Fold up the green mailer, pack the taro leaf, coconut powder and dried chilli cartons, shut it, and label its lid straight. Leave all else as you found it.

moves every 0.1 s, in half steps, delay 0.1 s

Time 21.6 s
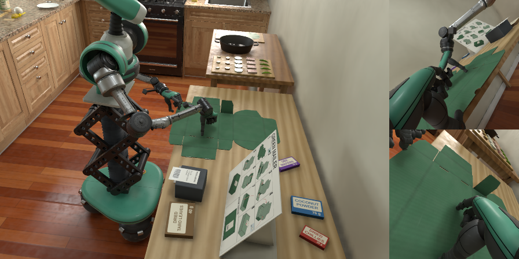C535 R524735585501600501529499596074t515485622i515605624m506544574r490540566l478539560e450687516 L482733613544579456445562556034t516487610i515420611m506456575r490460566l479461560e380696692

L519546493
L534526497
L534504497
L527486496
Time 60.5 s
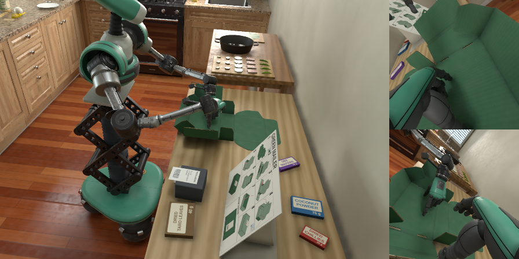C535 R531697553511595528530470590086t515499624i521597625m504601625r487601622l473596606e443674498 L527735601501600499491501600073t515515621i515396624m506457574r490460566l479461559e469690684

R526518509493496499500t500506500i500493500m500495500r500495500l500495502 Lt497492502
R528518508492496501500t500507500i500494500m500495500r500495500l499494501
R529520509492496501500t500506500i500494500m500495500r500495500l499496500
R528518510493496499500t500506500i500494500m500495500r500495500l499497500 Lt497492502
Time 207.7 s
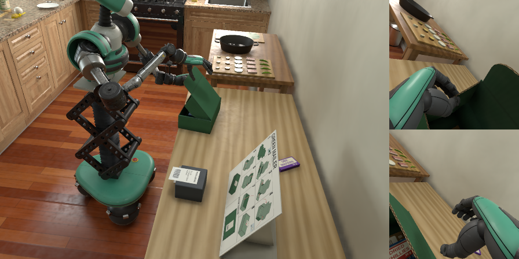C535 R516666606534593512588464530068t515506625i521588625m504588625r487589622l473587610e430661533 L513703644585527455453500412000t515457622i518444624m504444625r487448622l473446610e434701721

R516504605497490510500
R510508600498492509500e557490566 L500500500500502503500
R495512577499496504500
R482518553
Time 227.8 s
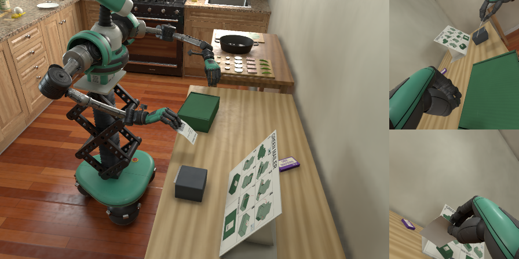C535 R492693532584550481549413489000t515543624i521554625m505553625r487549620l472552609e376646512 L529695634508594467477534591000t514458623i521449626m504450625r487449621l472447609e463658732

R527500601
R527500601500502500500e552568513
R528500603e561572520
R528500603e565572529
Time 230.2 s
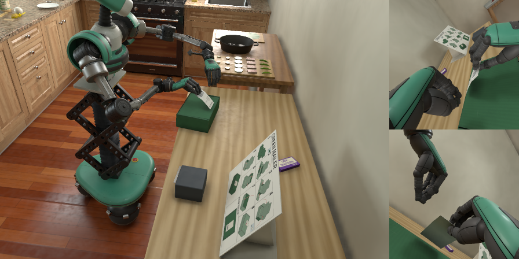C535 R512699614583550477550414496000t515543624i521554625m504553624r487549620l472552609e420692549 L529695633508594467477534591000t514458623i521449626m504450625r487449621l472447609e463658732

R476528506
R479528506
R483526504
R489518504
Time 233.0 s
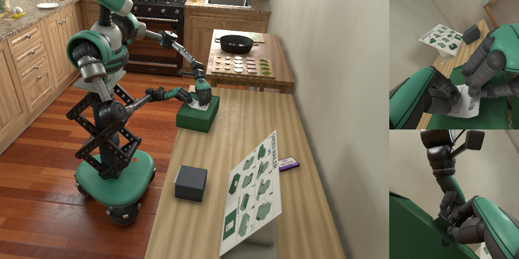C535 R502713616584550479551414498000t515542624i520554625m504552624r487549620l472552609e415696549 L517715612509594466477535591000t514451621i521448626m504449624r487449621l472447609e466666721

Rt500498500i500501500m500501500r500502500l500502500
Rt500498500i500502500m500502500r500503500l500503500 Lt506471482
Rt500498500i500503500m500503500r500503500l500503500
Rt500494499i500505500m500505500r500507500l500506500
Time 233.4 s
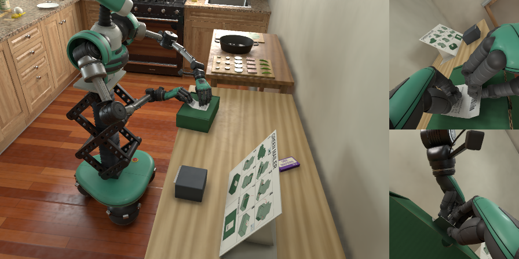C535 R502713616584550479551414498000t515540624i520556625m504554624r487551620l472554609e415696549 L518716612509594466477535591000t514450621i522449626m505449624r487449621l472447609e466666721

Rt500494500i500503501m500504501r500508501l500507500 Lt504478487i497518492m500508497
Rt500494500m500503501l500507500 Lt503485492i498513494m499506498
Rt499496500m500502501 Lt501493496i499509497m499503499
Ri501500500 Lt500502500i500504499m499501501
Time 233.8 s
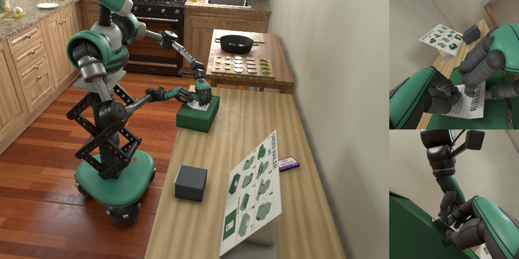C535 R502713616584550478550414498011t516534624i520560626m504559625r487559621l472562609e415696549 L517715612509594466477535591000t514451621i523449626m504449625r487449621l472447609e466666721

Rt499497500r500501500 Lt500505501i499501500m500499501
Lt501498498i498505498m500501500
Lt503483492i497513494m500505498
Lt505471482i496521489m501509495
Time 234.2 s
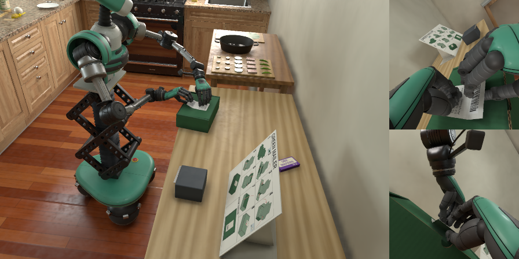C535 R502713616584550479550414498012t516533624i521560625m504560625r487560621l472563609e415696549 L517715612509594466477535591000t514453621i523448626m503450624r487449621l472447609e466666721

R497500500t498496501i500503500m500503500r500502500l500502500 Lt506469482i497521489
R492498501t498495501 Lt506472483i497520490
R483496504i500502500m500502500 Li498520490m502509496
R469496508
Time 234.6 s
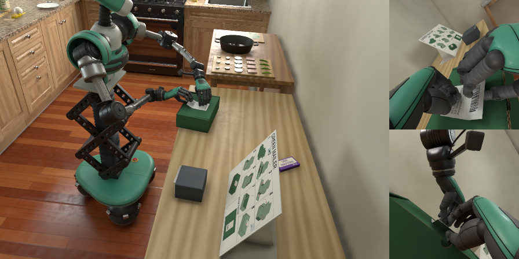C535 R502713616584550478550414498016t516531624i521562625m504562625r487562621l472564609e414696549 L517716612509594466477535591000t512449620i520451625m502449624r487449621l472447609e466666721

R460498510 Lt508473484
R460498510
R462494507t500497500i500503500m500503500r500503500l500503500 Lt507477486i499518491m503509496
R467470490503500503500r500504500e488490477 Lt505485491i500513495m503507498
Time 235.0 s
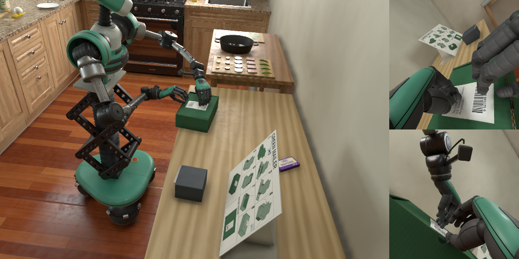C535 R493712618584550479550414498018t514529625i521562625m504562625r487562621l472565609e411697549 L517716612509594466477535591000t512448620i521451625m502449624r487449621l472447609e466666721

R469446466506498505500t501499500r500503500e485474450 L500508500t503492495i501509497m502505499
R469454434509494508500t501499500i500503500m500503500r500503500l500503500e465456423 L498494499t501500499i499503499m501503500
R469476413513490509500e445438407 L501480498t498510503i497496502m500500501
R476482401512488510500e436414399 L522478492
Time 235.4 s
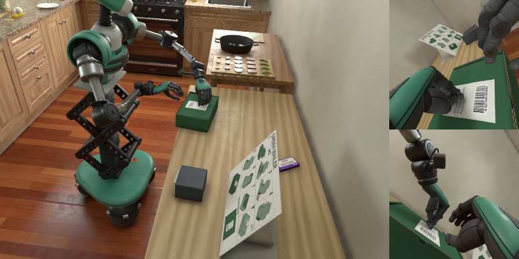C535 R486704609582555484555416495024t515527625i521566625m504566625r487567621l472569609e403688534 L517715612509594467477535591000t514449620i524453625m503450625r487449621l472447609e466665722

R485478401508486512500 L539490488t499508502i500498501
R492474401502482513500 L531514492t499507501
R498476407501482511500 L513530498t498507501i501497501
R498484441501490508500 L503522500t498507501i501497501
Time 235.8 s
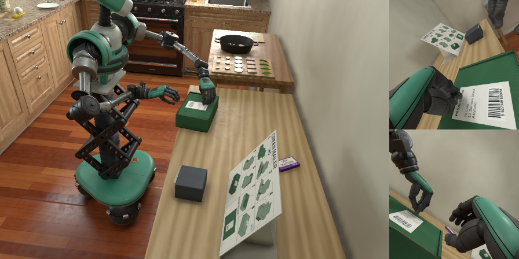C535 R483699588578562497562422498026t515526625i521567625m504567625r487567621l472570609e388664516 L523715611508594467477534591000t514451619i523452625m503450625r487449621l472447609e467667717

L500510503t497507501i502497501
L500496503i502496501
L495480503t497507502e504480511
L464478511
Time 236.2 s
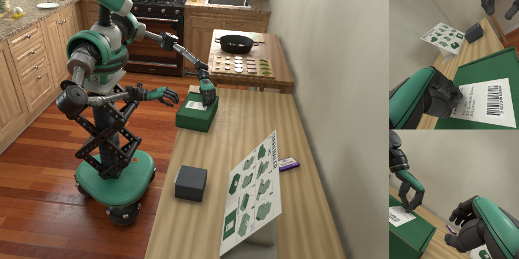C535 R483698583576565499565424499026t515526625i521567625m504567625r487567621l472570609e386660515 L523715611509594467477534591000t514453618i525450625m504451625r487449621l472447609e468665717

L431490520
L414500524
L418504522t496512502i500498501
L449518514502500501500
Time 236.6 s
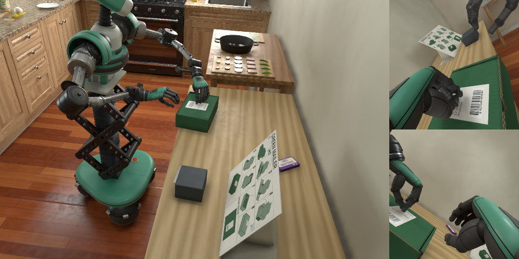C535 R483698583577564499564423499026t515526625i521567625m504567625r487567621l472570609e386660515 L509712615509594466477535591000t514454619i525448626m504451625r487449621l472447609e463662729

L482530503t496510502i499500500
L498524499t499506501
R501500498 L500510500t501505502i498502499e503496500
L500490500t502502501i498506498m500502499r500504500l501504500
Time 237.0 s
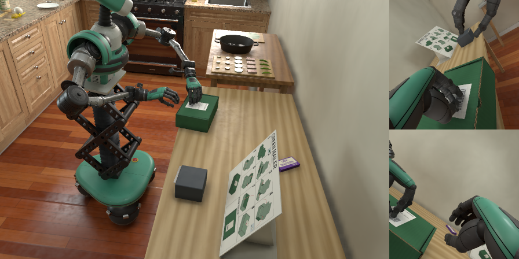C535 R483698583577564499564423499026t515526625i521567625m504567625r487567621l472570609e386661515 L504715616509594467477535591000t511462620i524447626m504449625r487449621l472447609e463663730

L500464503t504488496i497514495m501506497
L503430518t505477490i497518492m501509495
L502416538t504479491i497512494m501506496l500501500
L507428566t503487496i499504498m500501499r500498501l499497501
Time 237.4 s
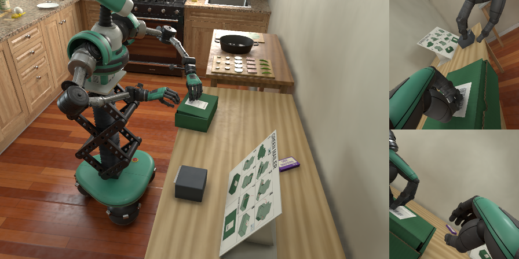C535 R483698583576564499564424499026t515526625i521567625m504567625r487567621l472570609e386661515 L505706619508594467477534591000t512460620i520455624m504453623r487453621l473451609e462658734

L513450590t503497501i503496501m500494501r500492501l499494500
L517462601t503507504i504485502m500491501r500487501l499489501
L518464602t502506504i501488502m500491502r501492500l500492500e452474556
L517464601t502511503i500486501m500488501r500490500l500491500
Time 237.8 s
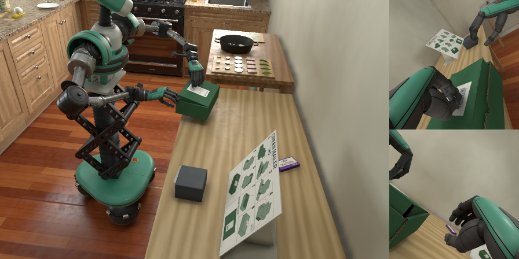C535 R483698583576564499564424499026t515526625i521567625m504567625r487567621l472570609e386661515 L507697635508594467477534591000t514461622i521450625m504448624r487446622l472445609e455655744

L515466594t501508501m500490501r500493499l500493500
L509478560m500493500l501493500
Lr500497500
L502498501t499497499
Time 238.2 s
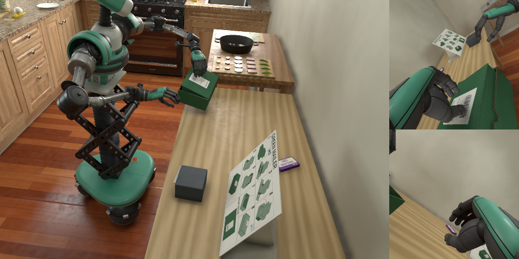C535 R483698583577564499564423499026t515526625i521567625m504567625r487567621l472570609e386661515 L510690653509594467477534591027t516478626i521436626m504435626r487436621l472434609e446651753

L501498498500500500500t499495499
Lt498494499
Lt498493498
Lt498493498
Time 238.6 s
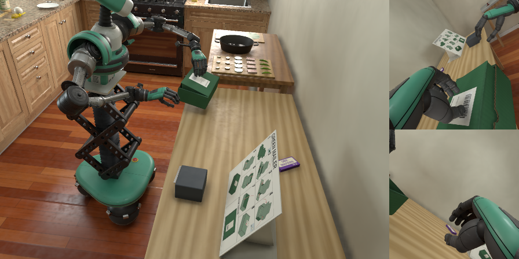C535 R483698583576564499564424499026t515526625i521567625m504567625r487567621l472570609e386661515 L511690653508594467477534591025t516476625i521436626m504435625r487435622l473433609e446651752

Lt498493498
hold
Lt499494499
hold
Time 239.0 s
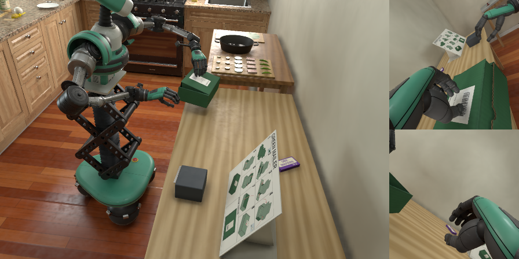C535 R483698583576564499564424499026t515526625i521567625m504567625r487567621l472570609e386661515 L511691653508594467477534591022t515473624i521436626m504435625r487435622l473433609e446651752

hold
hold
hold
L506504484
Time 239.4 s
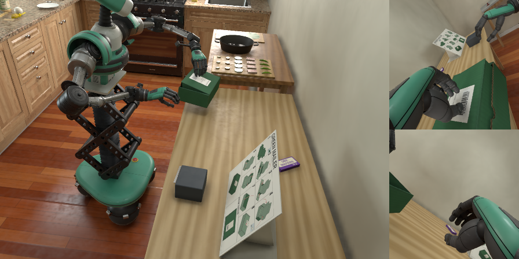C535 R483698583576564499564424499026t515526625i521567625m504567625r487567621l472570609e386661515 L511691653508594467477534591020t515471624i521436626m504435625r487435622l473433609e446651752

L512512468
L514516462
L514514462
L514514465
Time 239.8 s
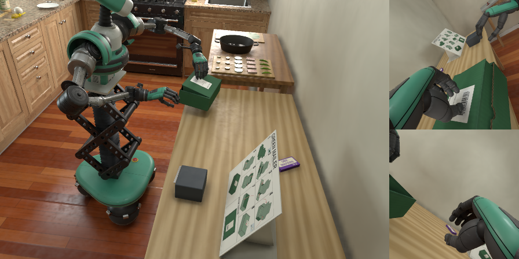C535 R483698583576564499564424499026t515526625i521567625m504567625r487567621l472570609e386661515 L513694647508594467477534591021t515471624i521436626m504435625r487435622l473433609e451653747

L514514465
L513514463
L511514465
L512514468
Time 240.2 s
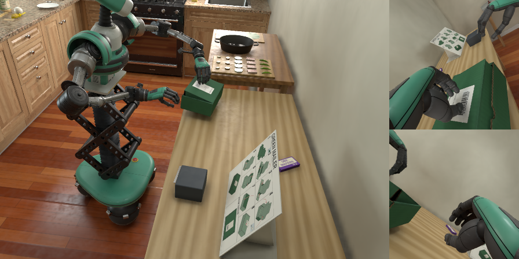C535 R483698583576564499564424499026t515526625i521567625m504567625r487567621l472570609e386661515 L516697640508594467477534591020t515471624i521436626m504435625r487435622l473433609e455655743

L510518472
L508522478t499497499e513504482
L504524485
L502522494
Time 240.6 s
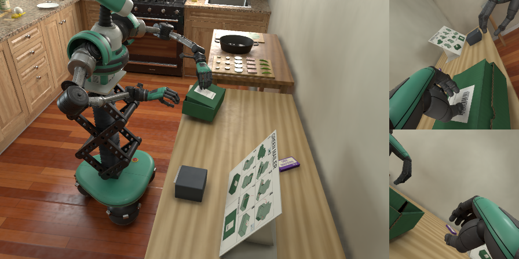C535 R483698583576564499564424499026t515526625i521567625m504567625r487567621l472570609e386660515 L518702633508594467477534591021t515471624i521436626m504435625r487435622l473433609e460658737

L500526500
L502524501
L500522500
L498520499
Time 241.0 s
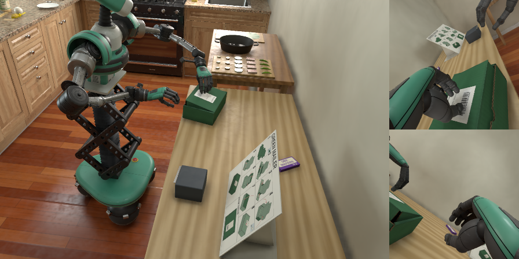C535 R483698583576564499564424499026t515526625i521567625m504567625r487567621l472570609e386661515 L519707633508594467477534591021t514471624i521436626m504435625r487435622l473433609e459660736

L497524500
L500528500t500499500
L500526500t501501501
L500518500t501503501
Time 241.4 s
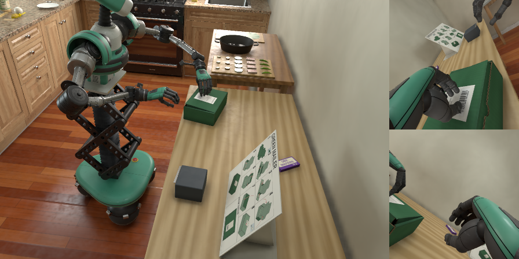C535 R483698583577564499564423499026t515526625i521567625m504567625r487567621l472570609e386661515 L518712633509594467477534591016t513466623i521436626m504435625r487435622l473433609e459662736

Lt502504502
Lt502505502
Lt503506502
R505500504t500505500i500497500m500497500r500498500l500497500 Lt503507502
R525504529500498503500t500507500i500495500m500495500r500496500l500495500 Lt503508502
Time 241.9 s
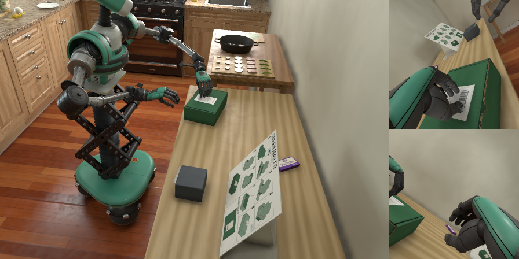C535 R483698583576564499564424499026t515526625i521567625m504567625r487567621l472570609e386661515 L518713633509594467477534591016t514467624i521436626m504435625r487435622l473433609e459663736

R547506556499498504500i500495500m500495500r500496500l500495500 Lt503509502
R558508570500498506500t500506500i500495500m500495500r500495500l500495500 Lt504509502
R559508573500498506500t500505500i500495500m500495500r500495500l500495500 Lt504510502
R557506572500498506500t500505500i500495500m500495500r500495500l500495500e578548550
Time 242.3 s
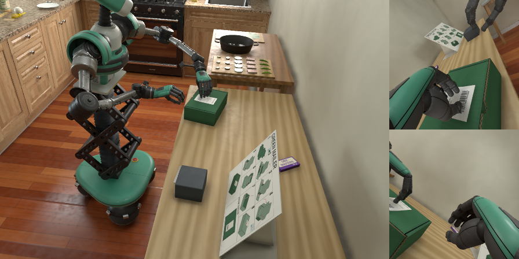C535 R493700595574567500567426500012t515534625i521561626m504561625r487562621l472564609e400674522 L519713633509594467477534591017t514468624i521436626m504435625r487435622l473433609e459663736

R555506571499498504500t500505500i500494500m500495500r500495500l500495500e577540555 Lt504511502
R555510571499500504500t500505500i500494500m500495500r500495500l500495500e571536558
R553518571500500506500t500506500i500494500m500495500r500495500l500495500 Lt504511502
R544534566i500495500m500495500r500495500l501495500 Lt504511502
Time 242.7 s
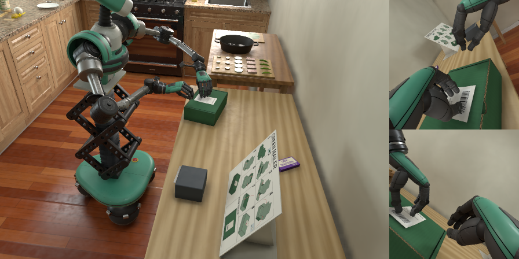C535 R505702610572570500570428501000t515540625i521554626m504555625r487556621l472557609e416682535 L519713633509594467477535591019t515469624i521436626m504435625r487435622l473433609e459663735

R530552554t501511496i499494498m500497499r500496500 Lt504512502
R515550531502498501500t503524489i498487494m501494497r500497500
R502536510t502521491i499488495l500499500
R498528499t503518492i499488495m500496498 Lt503512502
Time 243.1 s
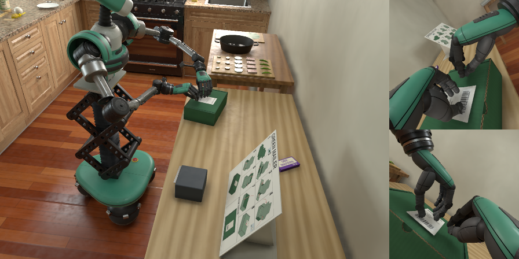C535 R511712620571571501571429501000t514546623i520553626m504551625r487551622l473553609e420687543 L519713633509594467477535591020t515470624i521436626m504435625r487435622l473433609e459663735

R498526499t502508497i500493498m500498499
R500516500t501501499i499497499m499500500
Rt500500499i500497499
L499500502t503510501
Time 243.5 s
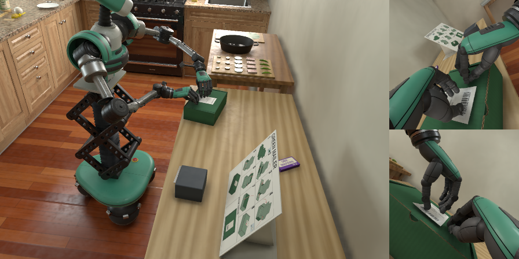C535 R510716620571571501571429501000t514546623i522554626m504552625r487551622l473553609e419688543 L518713633509594467477535591022t515472625i521436626m504435625r487435622l473433609e459663735

L499492502
Rt502514494i499489496m501495498 L499488502
Rt504528485i498482492m501492496 L500486503t501506501
Rt505534479i498478489m501490495 L500484503t499497500
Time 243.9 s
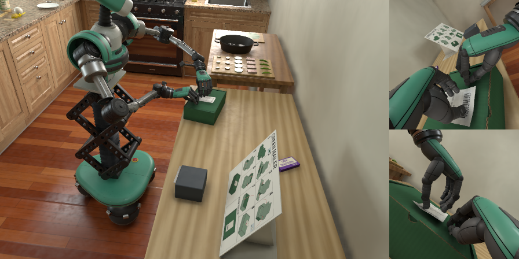C535 R510716620571571501571429501000t514545623i522553626m504552625r487551622l473553609e419689543 L518712633509594467477534591029t518479625i521436626m504435625r487435622l473433609e459662736

Rt504526485i499483492m501493496 L500484500t497492499
Rt504517490i504486494m501495497 L500488500t497491499
Rt503508495i504492497m501498499
Rt502499499i504496500m500499500
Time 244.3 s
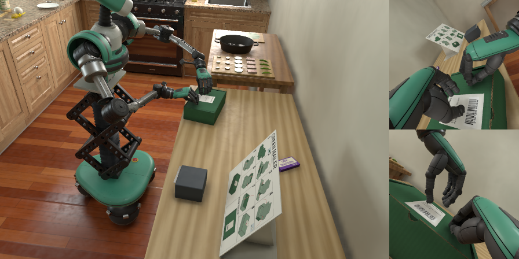C535 R510716620571571501571429501000t513548621i520553626m504551625r487551622l473553609e419688543 L518709633509594467477534591023t515474625i521436626m504435625r487435622l473433609e459661736

Rt500495501i500500501m500501501
R498494499i500500501 L497498500500498500500t500501500i500497500m500498500r500498500l500497500
R489466485498502499500t499493501i500503501m500504501r500504500l499504500 L493482502502490501500t500507500i500492500m500492500r500492500l500492500
R476440467500502497500t499492501i501505501l500504500 L488466505503480503500t500501500i500498500m500498500r500498500l500498500e498458521
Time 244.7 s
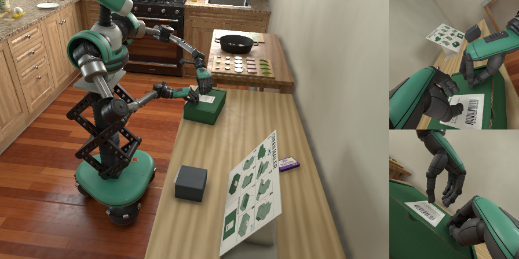C535 R510715619571571501571429501000t514544622i523553626m504552626r487551622l473553609e418688542 L518708633509594467475534591023t515472625i521434626m504434625r487434622l473432609e459659737

R464446441501502496500t500486501i500513501m500510500r500511500l500507500 L484476510505472504500t500505500i500495500m500495500r500495500l500495500e493458523
R458468420500502494500t501494501i499507500m500504499r500504500 L480498512506466505500t500501500i500500499m500500499r500499500l500500499
R458476410500502494500t501492501i499507499m500507500r500508500l500507500 L478510510506464505500t500507500i500493500m500494500r500493500l500493500
R458478407500504494500t501499501i500505499m500502500r500502500l500504500 L479512509506466505500t500501500i500499500m500499500r500499500l500499500
